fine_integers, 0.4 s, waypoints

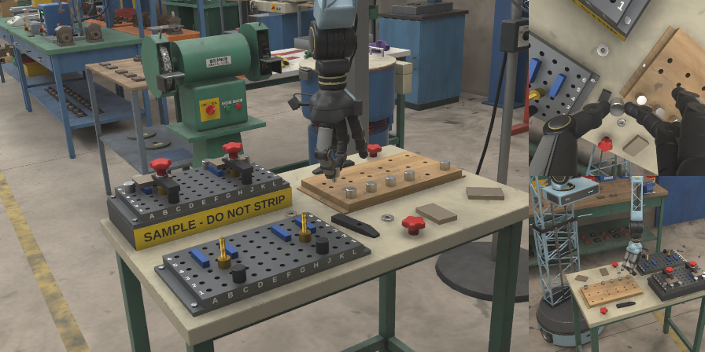R 657 113 116, 0 0 -100, 18 -98 0, 20, tips 0 -22 175, 30 95 176, 0 21 177, -30 106 172. Camera -29 1169 570, 60 -72 -35, -78 -63 -6
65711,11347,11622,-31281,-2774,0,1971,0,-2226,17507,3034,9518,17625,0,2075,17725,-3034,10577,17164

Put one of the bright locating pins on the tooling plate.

70394,26034,11337,-31393,-898,-108,519,0,-1288,17206,3034,9478,17643,0,696,17244,-3034,10541,17186
